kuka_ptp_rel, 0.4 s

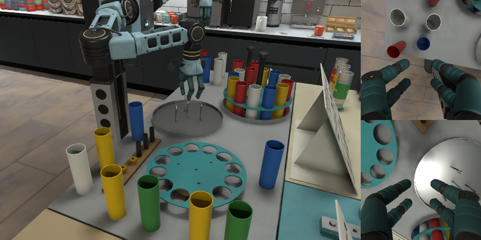R joints 14 77 -16 125 -101 96 93, 374 -335 188, 0 0 -100, -57 82 0, 30, tips 19 -23 131, 19 23 131, -19 23 131, -19 -23 131. L joints 111 77 -90 130 -73 103 -36, 352 274 331, 0 0 -100, 0 -100 0, 34, tips 19 25 131, 19 -25 131, -19 -25 131, -19 25 131. Torso joints 757. Base. Camera 506 -1232 593, -16 85 -50, 98 19 0

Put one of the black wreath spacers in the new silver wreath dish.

R: PTP_REL {A1 1.71, A2 -1.93, A3 -1.16, A4 -0.79, A5 -1.09, A6 1.61, A7 -0.18}
R: GRIP(29.2)
L: PTP_REL {A1 -0.35, A2 -0.31, A3 -0.29, A4 -0.90, A5 -0.39, A6 -0.18, A7 -0.66}
L: GRIP(34.2)
SET_base({forward -30.0, left -2.9, turn_left -9.73})
